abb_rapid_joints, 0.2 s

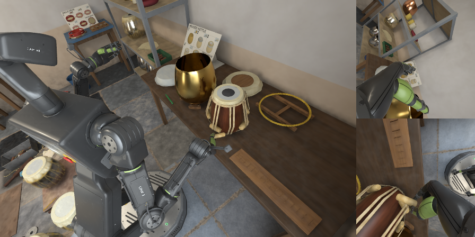R joints -27 11 38 132 39 -78 147, 330 -402 123, 95 15 -28, -25 -19 -95, 6, tips 15 33 124, 15 63 125, 7 45 63, -10 43 56, -22 42 51. L joints 29 28 -8 140 18 -71 126, 491 160 490, 65 -75 11, -76 -63 17, 96, tips 15 12 123, 21 -106 124, 4 -106 125, -13 -107 122, -28 -104 102. Torso joints 421. Base. Camera -114 -544 821, 54 40 -74, 41 -89 -17
T_ROB_R: MoveAbsJ [-27.2,11.1,37.8,132.0,39.4,-78.1,147.1], vmax, fine, tool0;
T_ROB_R: g_MoveTo 5.8;
T_ROB_R: Set_thumb [14.9,32.9,124.2];
T_ROB_R: Set_index [15.2,62.6,125.2];
T_ROB_R: Set_middle [6.6,44.8,62.6];
T_ROB_R: Set_ring [-10.0,43.3,55.8];
T_ROB_R: Set_little [-21.9,41.7,51.2];
T_ROB_L: MoveAbsJ [29.1,27.9,-8.5,140.4,18.4,-71.1,125.5], vmax, fine, tool0;
T_ROB_L: g_MoveTo 96.0;
T_ROB_L: Set_thumb [15.0,12.0,123.1];
T_ROB_L: Set_index [21.1,-105.7,124.2];
T_ROB_L: Set_middle [4.0,-106.2,125.3];
T_ROB_L: Set_ring [-12.6,-106.9,121.5];
T_ROB_L: Set_little [-28.2,-104.4,102.2];
Set_torso [421.1];
Set_base [0.0,0.0,0.0];

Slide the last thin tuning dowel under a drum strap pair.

T_ROB_R: MoveAbsJ [-24.6,8.9,34.7,132.3,38.0,-76.2,150.0], vmax, fine, tool0;
T_ROB_R: g_MoveTo 0.0;
T_ROB_R: Set_thumb [17.0,54.5,116.3];
T_ROB_R: Set_index [19.1,41.9,116.8];
T_ROB_R: Set_ring [-10.1,43.6,55.7];
T_ROB_R: Set_little [-21.3,41.2,51.6];
T_ROB_L: MoveAbsJ [29.0,27.9,-8.5,140.4,18.3,-71.0,125.5], vmax, fine, tool0;
Set_torso [421.9];
